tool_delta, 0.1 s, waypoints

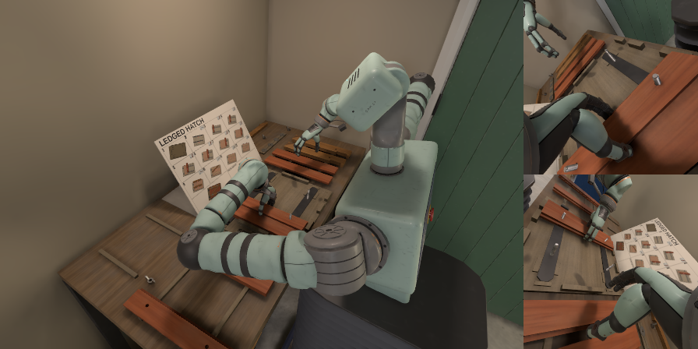R 191 592 945, 0 100 0, -95 0 -31, 70, tips 12 -2 104, 18 80 105, 3 81 105. L 24 677 705, -10 98 -16, -52 -19 -83, 56, tips 13 -5 104, 18 -74 105, 3 -74 105. Base. Camera 713, 1 60 80, 100 -1 0

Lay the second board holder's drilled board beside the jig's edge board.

R501500500500499500500t500500500i500500500m500499500 L500500500500500500470t501478498i500514499m500508499 B500500501
